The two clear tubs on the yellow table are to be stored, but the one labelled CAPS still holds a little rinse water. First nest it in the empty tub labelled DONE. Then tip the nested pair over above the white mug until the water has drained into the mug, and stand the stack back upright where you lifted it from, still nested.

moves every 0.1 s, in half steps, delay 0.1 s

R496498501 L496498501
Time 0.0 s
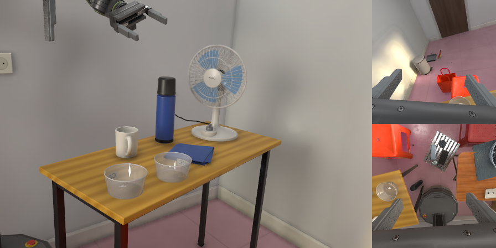C516 R427513387500600500425500434110e365484417 L473505499577533446437544436110e406475597

R496502501 L496502501
R496514501e502510499 L497512500e503516498
R496528501e503526498 L497526500e506530498
R497540500e502536499 L497538500e503542498
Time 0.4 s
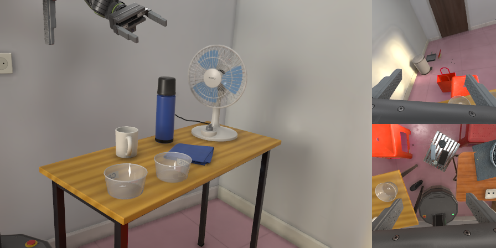C516 R426516387500600500425500434110e365485417 L473508499577534446437543436110e406477597

R498548501e502540499 L497548500e494552495
R496546501e500540500 L497548500e495552496
R496538501e502538499 L496540501e502542499
R497536500e503536498 L497534502e506538501
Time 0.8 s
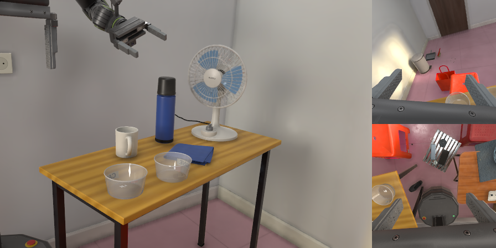C516 R427525387500600500425500434110e364495417 L473517499577534446437543436110e405487596

R497536500e503536498 L497536502e504538499
R497538500e502536499 L497540500e503542498
R497538500e502536499 L497538500e504540499
R496538501e502536499 L497536500e504538499
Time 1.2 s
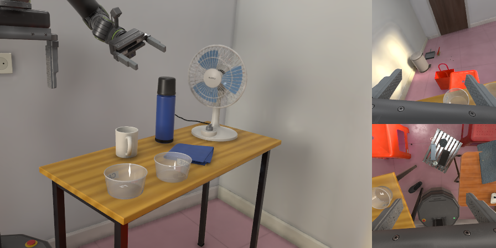C516 R427535387500600500425500434110e364503417 L473527499577534446437543436110e405496596

R496536501e502536499 L496536501e503540498
R497536502e502536499 L496536501e503540498
R498532501e503534498 L497532500e510534500
R497520500e504528495 L498520501e518520504
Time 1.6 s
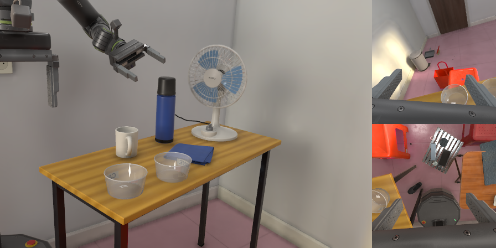C516 R426543387500600500425500434110e364512417 L473535499577533446437543436110e405505596

Le515506504
R496500501
L496498501
hold
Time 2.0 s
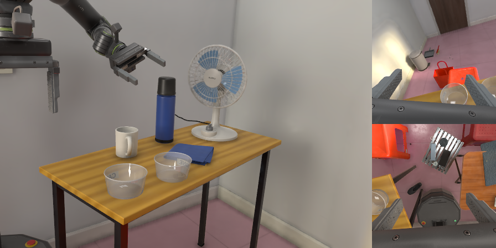C516 R427546387500600500425500434110e365516417 L473537499577534446437543436110e407507597

hold
L493516488495498504460
L487534475490496507460
L481552462486494511460
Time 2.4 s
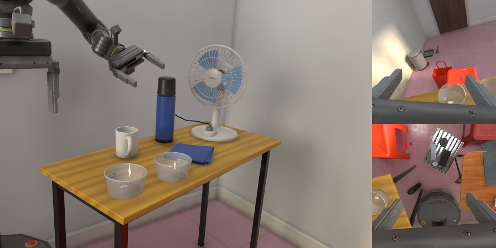C516 R427546387500600500425500434110e365516417 L472540497577534446437540434110e404511596

L477566449484492515500
L477576445483490520500
L478580444482490523460
L482584446483492525460
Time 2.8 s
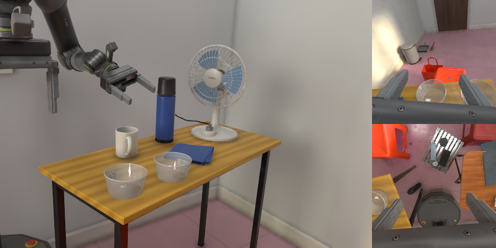C516 R426546387500600500425500434110e365516417 L468556486577537447438524425081e385535578

L485586449485492526460
L490586453486490528460
L497588455489488528500
L503584460491488529500
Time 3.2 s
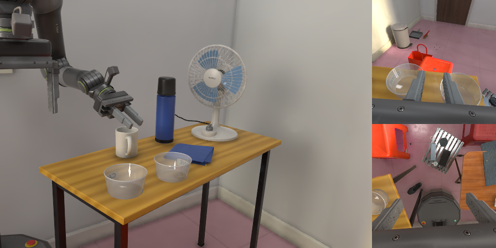C516 R426546387500600500425500434110e365516417 L466575475572546448441502419023e376546559

L506576468493490528500
L506558478495492521500
L506538488497494512500
L502518496498498507500
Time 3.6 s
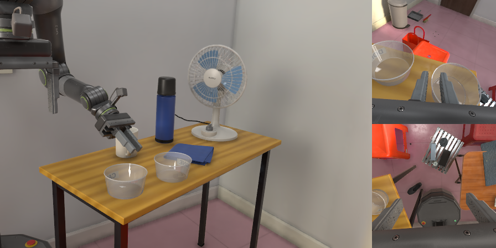C516 R427546387500600500425500434110e365516417 L468591468567556451448488415019e380550548

L499502498500500503500
hold
R497498500
hold
hold
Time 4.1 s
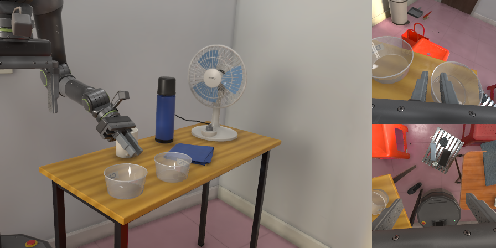C516 R426546387500600500425500434110e365516417 L468592468566557451449486415019e381551547

L496496501
hold
hold
hold
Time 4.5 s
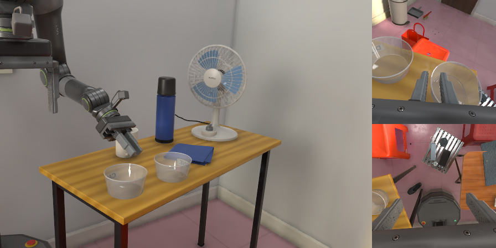C516 R427546387500600500425500434110e365516417 L468592468566557451449487415019e381551547

L502512496
L508526491
L512532489
L510530487500500500497
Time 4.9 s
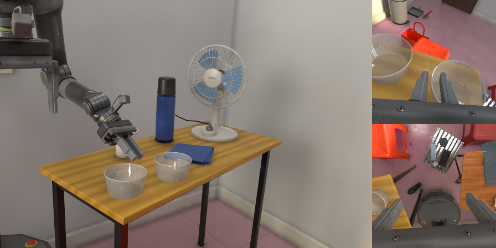C516 R427546387500600500425500434110e365516417 L469595467566557451449487415019e382551545

L507526490
L504520492
L500510497
L497502500500500500497
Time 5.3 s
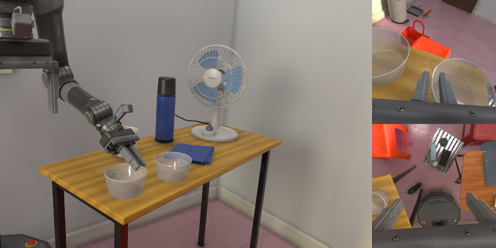C516 R427546387500600500425500434110e365516417 L472601464566557451449487415016e385552542

hold
L497498500500500500497
hold
L498498501502500499497
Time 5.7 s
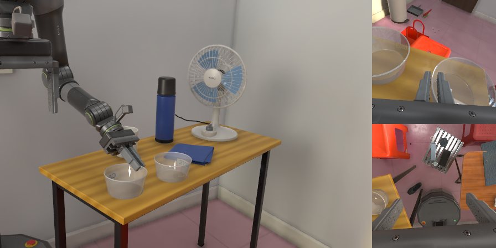C516 R427546387500600500425500434110e365516417 L472602464566557451449486415010e385552541

hold
L497498500500500500497
L498494501
L504480505
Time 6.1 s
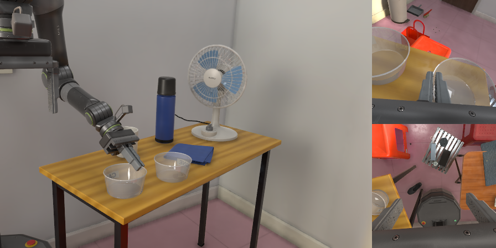C516 R427546387500600500425500434110e365516417 L472602464566557451449487415003e385552541

L508462511500498500500
L519444523500494500500
L529432536500490500508
L539434549500484500500
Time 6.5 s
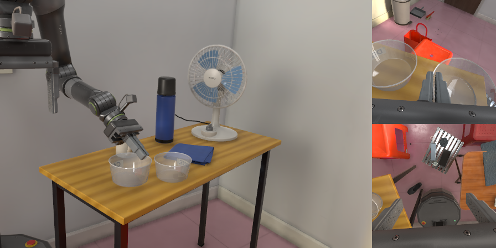C516 R427546387500600500425500434110e365516417 L475592468567557454452487414003e387551545

L548444559500482497500
L557464567500480497500
L562482571502480499500
L561494569503482500500
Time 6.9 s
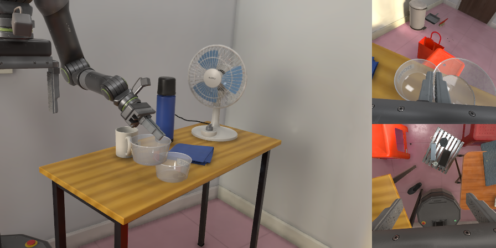C516 R427546387500600500425500434110e365516417 L485583480573557462462487408004e397546556

L556500563502486499500
L543504548502490499500
L525504531
L511502514
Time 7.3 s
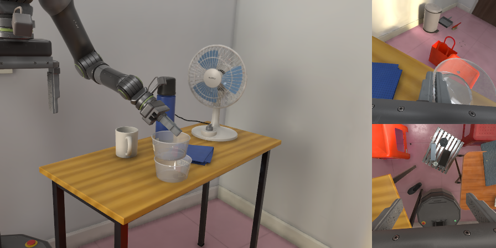C516 R427546387500600500425500434110e365516417 L499583494576558471473489404004e407541563

hold
hold
hold
hold
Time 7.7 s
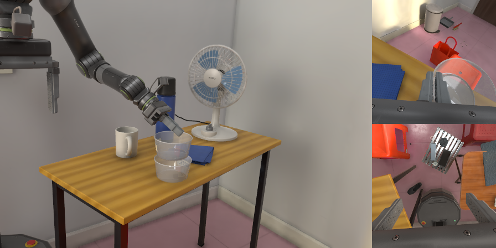C516 R427546387500600500425500434110e365516417 L500584495577558472473489404004e408540564

L499510498
L500524500497500500500
L500530500
L497530500498500501500
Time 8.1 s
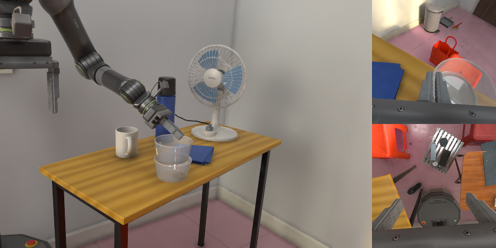C516 R427546387500600500425500434110e365516417 L500588495577557471473488405004e408541563

L497526500
L496520501
L496516501
L497514500500500500517
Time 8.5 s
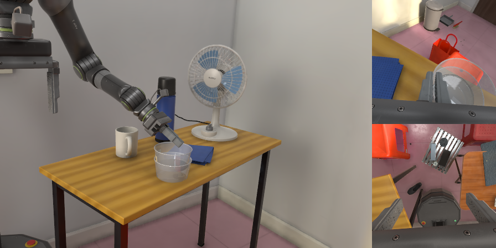C516 R427546387500600500425500434110e365516417 L500594495576558471473487405004e406542560

hold
hold
hold
hold
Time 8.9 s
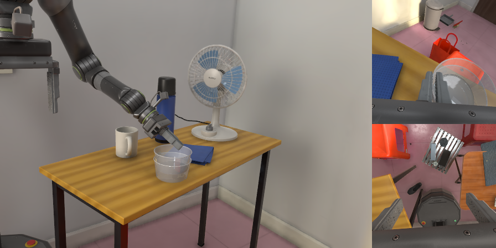C516 R427546387500600500425500434110e365516417 L500595495576558471473487405012e406543559

hold
hold
hold
L497500502503502508500
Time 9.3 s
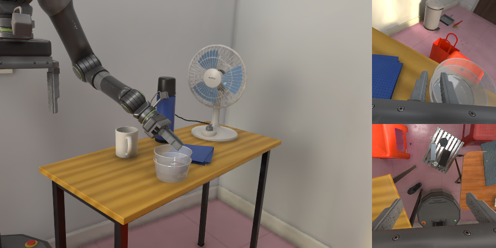C516 R427546387500600500425500434110e365516417 L500595495576558471473487405021e406543559

L496502501506502518500
L494502499506502525500
L494506499508504531500
L493508500508506534500
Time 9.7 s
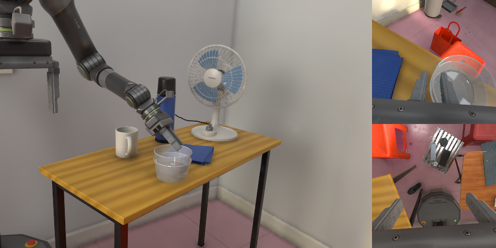C516 R427546387500600500425500434110e365516417 L500596495568568472473487404021e410541559

L492508499508506534500
L492510499509504533500
L494510499509504533500
L494510499511504534500
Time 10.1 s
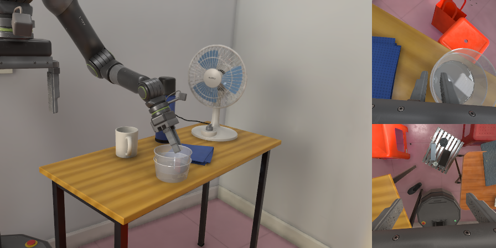C516 R427546387500600500425500434110e365516417 L499599495544586476473487405021e420538558

L494510499511504534500
L493512500509504533500
L493512500508504531497
L493508500506504525500
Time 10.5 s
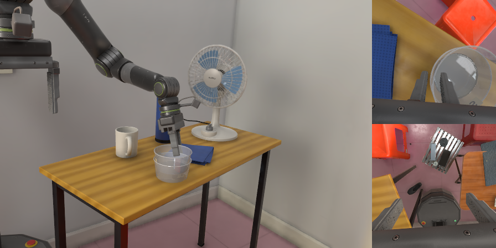C516 R427546387500600500425500434110e365516417 L498602495523595481473487405021e429536551

L494504502505504516500
L496502501503502508500
L497498500502500503497
hold
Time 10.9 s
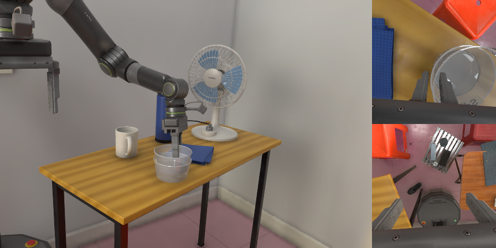C516 R427546387500600500425500434110e365516417 L497603495508598484473487405018e434534546

L497498500499500498497
hold
L498498501500500500497
hold
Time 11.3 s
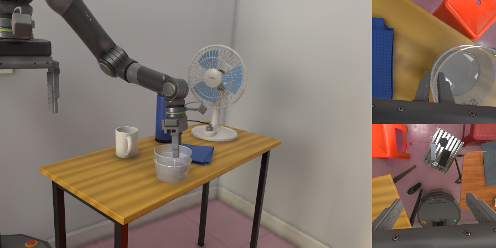C516 R427546387500600500425500434110e365516417 L497604495508598484473487405009e434534546

L497496500500500500497
L496494501
L495480506
L491464514
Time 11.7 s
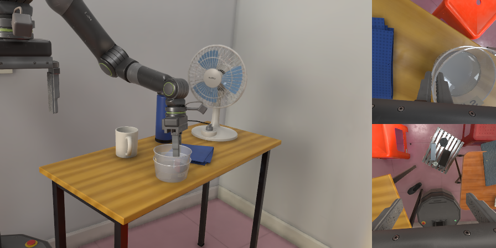C516 R427546387500600500425500434110e365516417 L497603495508598484473487405007e434534546

L483454535500502500500
L475452556500504497500
L470454570505508494500
L470456577510512490500
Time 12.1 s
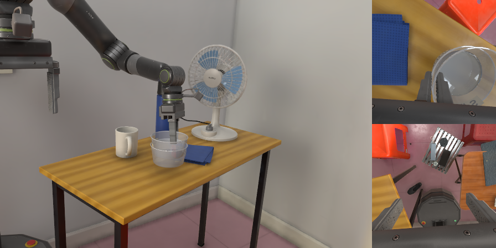C516 R427546387500600500425500434110e365516417 L493593504509598485470488405007e433530558

L471460581514514485500
L471464581516514481500
L471468581519512478500
L470470580519512476500
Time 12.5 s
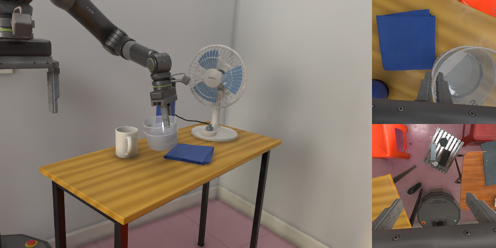C516 R427546387500600500425500434110e365516417 L487585522521598495460503408007e429518577

L470470574518512474500
L470470570517512475500
L472474560515510479500
L477480549513508480500
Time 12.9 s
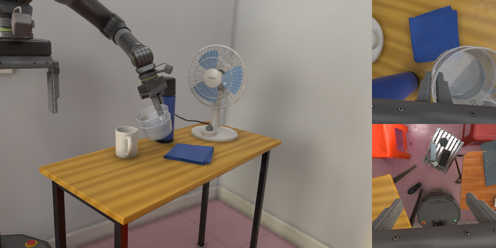C516 R427546387500600500425500434110e365516417 L481579539539592505454524414007e422504592

L482484536509504486500
L487488522506502491500
L491494512504502495500
hold
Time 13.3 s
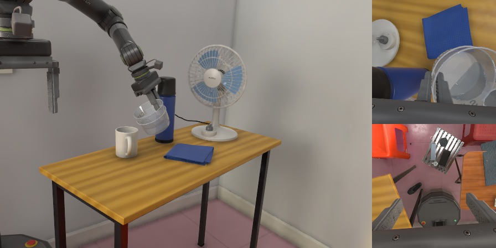C516 R427546387500600500425500434110e365516417 L478576545548587509454534418007e418497598

hold
hold
L493492498502500493500
L489488496506500485500
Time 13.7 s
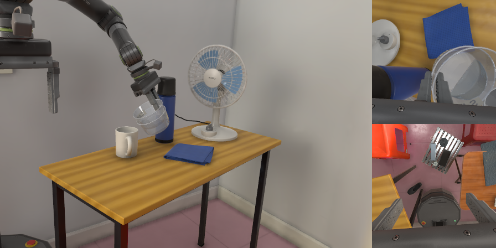C516 R427546387500600500425500434110e365516417 L478576546548587509454534418007e417497598

L485484494512500479500
L483482490515500474500
L482482489514500472500
L483482490514500475500
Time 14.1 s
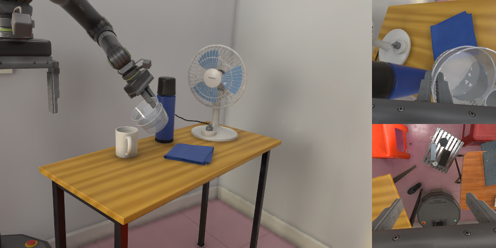C516 R427546387500600500425500434110e365516417 L475573544563576517462549422007e408507596

L485484494512500479500
L488486494510500483500
L489490496508500484500
L489492496506500485500
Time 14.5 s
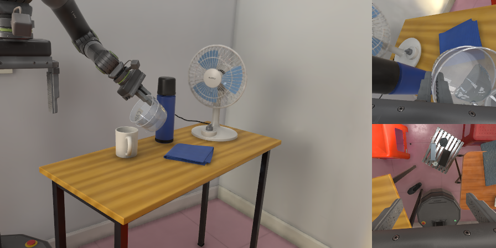C516 R426546387500600500425500434110e365516417 L472570542573565523469560426007e395520592

L489492496506500488500
L489490496506500488500
L489492496506500488500
L489492496506500488500
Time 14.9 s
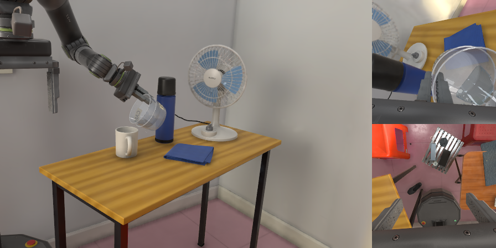C516 R427546387500600500425500434110e365516417 L470569541579556526476567429007e386526587

L489492496506500488500
L489492496506500488500
L489492496506500488500
L488494497506500488500
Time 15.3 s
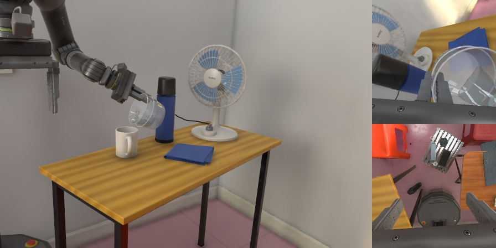C516 R427546387500600500425500434110e365516417 L468567540584546529483573433007e379531582

L488494497506500488500
L489492496506500488500
L489492496506500488500
L489494496506500488500
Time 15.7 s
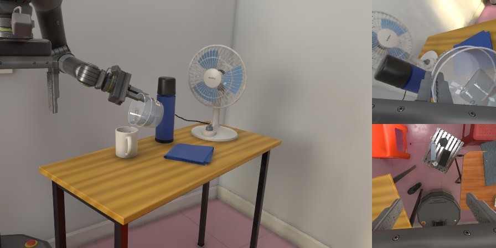C516 R427546387500600500425500434110e365516417 L467566539588537531490577437007e371534577

L486494495506500488500
L488492494508500487500
L486492495508500487500
L485492494508500487500
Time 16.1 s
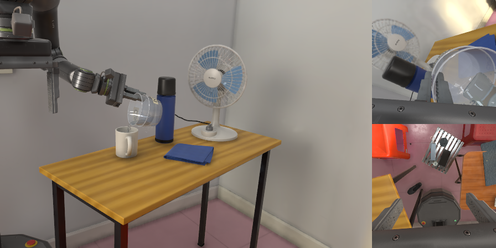C516 R427546387500600500425500434110e365516417 L464565538591526533498581441007e365537572

L484492492508500484500
L483492490510500483500
L478492491510500480500
L476492488512500476500
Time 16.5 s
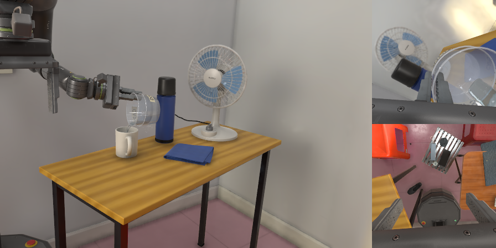C516 R427546387500600500425500434110e365516417 L461563536593513534508585447007e358539566

L473490487514500475500
L472488486514500475500
L473490487514500475500
L476492488513500478500
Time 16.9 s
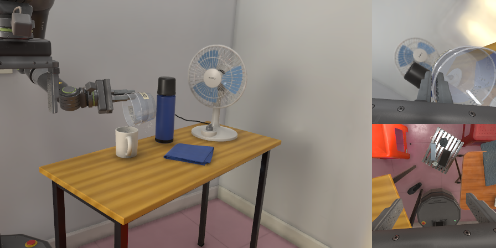C516 R427546387500600500425500434110e365516417 L456561533593491535524587456007e352540559

L477492489511500482500
L481494492508500484500
L485496494506500488500
L489496496504500492500
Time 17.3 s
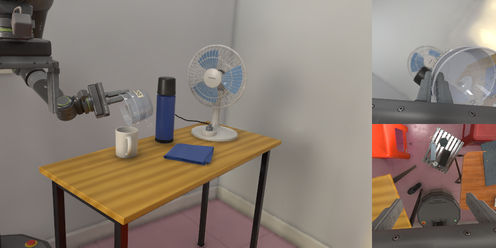C516 R427546387500600500425500434110e365516417 L451560531591476533536586463007e350541555

hold
hold
hold
hold
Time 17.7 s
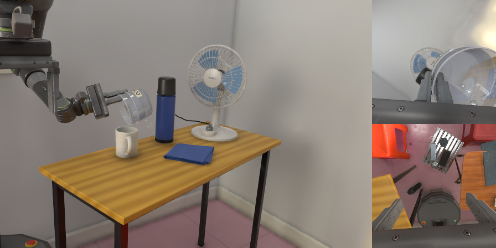C516 R427546387500600500425500434110e365516417 L451560531591474533538585464007e350542554

hold
hold
hold
hold
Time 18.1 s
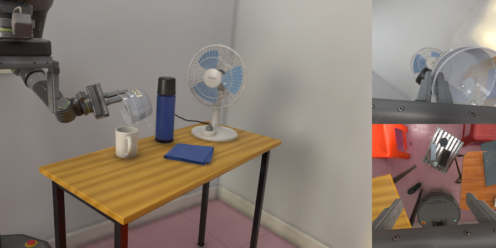C516 R427546387500600500425500434110e365516417 L451560531591474533538585464007e350542554

L505500504498500507500
L514502509492500513500
L521504515488500521500
L526506518484500529500
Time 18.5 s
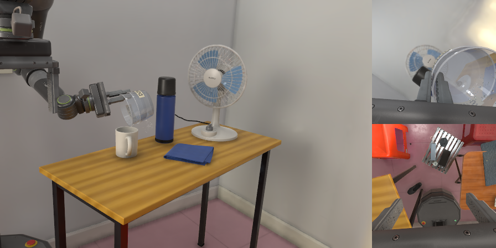C516 R427546387500600500425500434110e365516417 L453561532592479534533586461007e350541555

L529508519481500532500
L529510519481500532500
L528510517483500530500
L526508515483500530500
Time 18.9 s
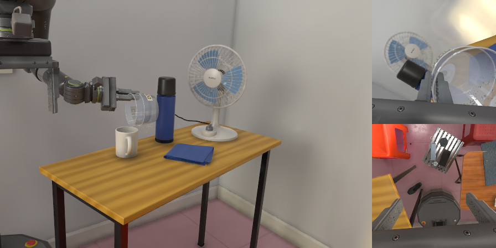C516 R427546387500600500425500434110e365516417 L460563536594506534513586450007e355539563

L526510515482500533500
L524512515482500533500
L522514513481500532500
L521514512481500532500
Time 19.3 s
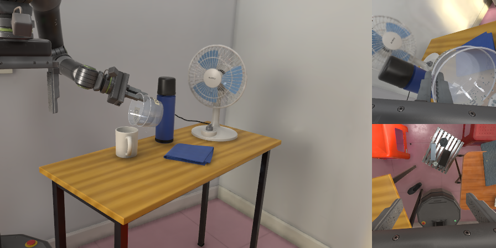C516 R427546387500600500425500434110e365516417 L466565539589533531492579439007e368535575

L518514511482500533500
L517516512482500533500
L517518512481500532500
L516518511481498532500
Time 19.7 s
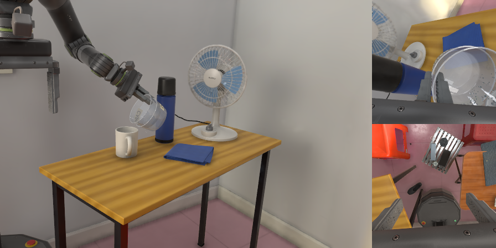C516 R427546387500600500425500434110e365516417 L472570542576561524472563428007e389525588

L516518511482500533500
L516520511482500533500
L514520509482500533500
L515518504482498533500
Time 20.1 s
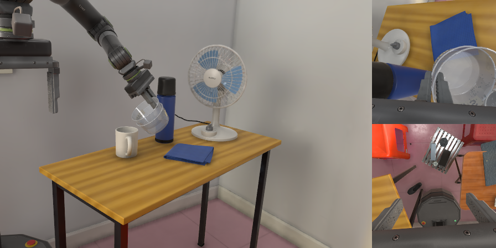C516 R427546387500600500425500434110e365516417 L476574545558580514459544420007e409507597

L521520477481494532500
L527524445481490529500
L529526429481488529500
L527528423480488530500
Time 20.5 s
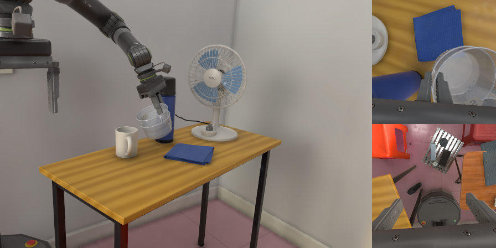C516 R427546387500600500425500434110e365516417 L481579539540592506455525414007e421502593

L527528415479488528500
L526530411479486525500
L526534408479486523500
L526536408483486520500
